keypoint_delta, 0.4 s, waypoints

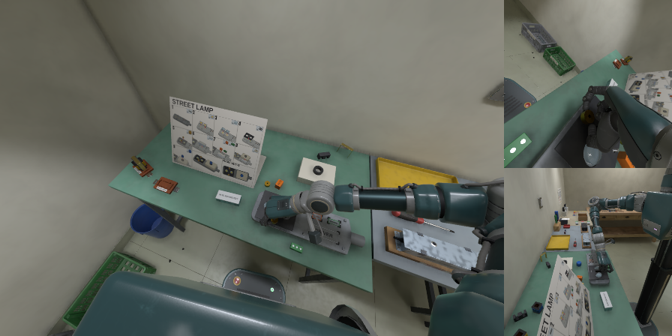R 79 613 197, -2 100 3, -99 -2 10, 8, tips 4 30 107, 31 62 108, 6 45 69, -10 42 62, -21 41 56. Base. Camera 1511, 0 82 57, 100 0 0

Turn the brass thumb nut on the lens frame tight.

R499499501493501498510501497t510512498i493488495m500500499r500500499l500500499 B500500499
